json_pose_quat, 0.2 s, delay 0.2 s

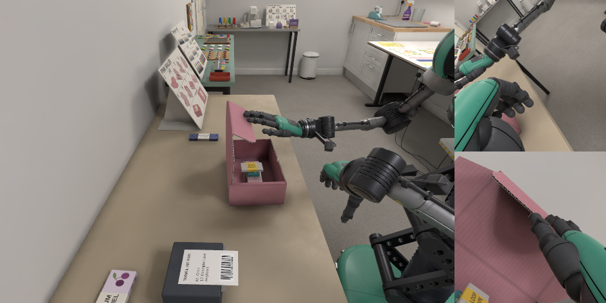R 617 -28 120, 76 20 -61, 56 25 79, 32, tips 56 103 74, 27 145 94, 5 156 97, -18 146 96, -40 123 85. L 404 222 146, 1 -17 -99, -4 99 -17, 72, tips 15 -3 124, 21 -90 125, 4 -90 125, -13 -91 122, -28 -92 108. Base. Camera 558 704 560, 18 -82 -55, -98 -22 0
{"right": {"position": [0.617, -0.028, 0.120], "rotation": [0.285, 0.512, 0.738, 0.336], "gripper": 0.032, "thumb": [0.056, 0.103, 0.074], "index": [0.027, 0.145, 0.094], "middle": [0.005, 0.156, 0.097], "ring": [-0.018, 0.146, 0.096], "little": [-0.040, 0.123, 0.085]}, "left": {"position": [0.404, 0.222, 0.146], "rotation": [0.002, -0.019, 0.996, -0.084], "gripper": 0.072, "thumb": [0.015, -0.003, 0.124], "index": [0.021, -0.090, 0.125], "middle": [0.004, -0.090, 0.125], "ring": [-0.013, -0.091, 0.122], "little": [-0.028, -0.092, 0.108]}, "base": [0.000, 0.000, 0.000]}

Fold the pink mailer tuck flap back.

{"right": {"position": [0.591, -0.041, 0.179], "rotation": [0.283, 0.514, 0.739, 0.332], "gripper": 0.029, "thumb": [0.056, 0.104, 0.075], "index": [0.027, 0.141, 0.100], "middle": [0.005, 0.154, 0.101], "ring": [-0.018, 0.144, 0.098]}, "left": {"position": [0.404, 0.221, 0.146], "index": [0.021, -0.089, 0.125], "little": [-0.028, -0.093, 0.108]}}
